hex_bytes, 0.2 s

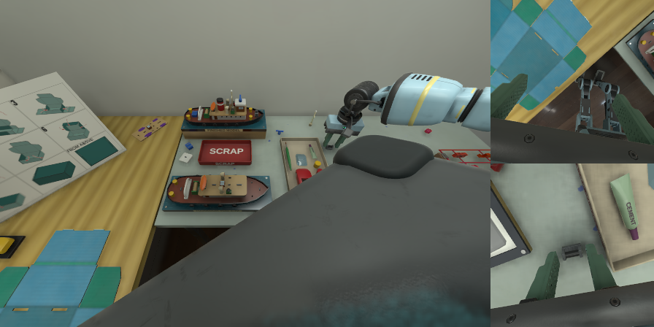R 347 489 447, 0 100 -1, -99 0 15, 36. L -407 115 15, 0 100 0, 84 0 54, 110. Base. Head -32 54. Camera 517, 0 81 58, 100 0 0

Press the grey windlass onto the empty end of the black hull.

7FC80083F800800800AD2800800800800800800000800800800800800
